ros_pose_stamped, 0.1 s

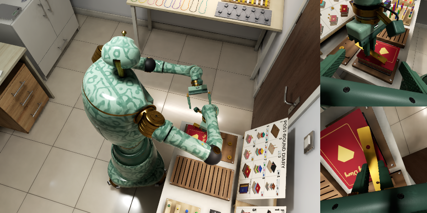R 399 -275 109, -1 0 -100, 88 47 -1, 19. L 434 -167 200, -38 -81 -45, -85 49 -18, 110. Base. Camera -187 -711 1521, 27 44 -86, 84 -55 -2
right_pose: {position: {x: 0.3985, y: -0.2746, z: 0.1093}, orientation: {x: -0.517, y: -0.856, z: 0.002, w: 0.004}}
right_gripper: {position: 0.0190}
left_pose: {position: {x: 0.4335, y: -0.1669, z: 0.2001}, orientation: {x: 0.383, y: -0.759, z: 0.326, w: 0.413}}
left_gripper: {position: 0.1100}
base: {forward: 0.0000, left: 0.0000, turn_left: 0.000}

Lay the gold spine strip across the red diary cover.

right_pose: {position: {x: 0.3918, y: -0.2594, z: 0.1039}, orientation: {x: -0.452, y: -0.892, z: 0.002, w: 0.004}}
right_gripper: {position: 0.0000}
left_pose: {position: {x: 0.4332, y: -0.1671, z: 0.2002}, orientation: {x: 0.383, y: -0.760, z: 0.326, w: 0.413}}
base: {forward: -0.0001, left: 0.0000, turn_left: 0.000}
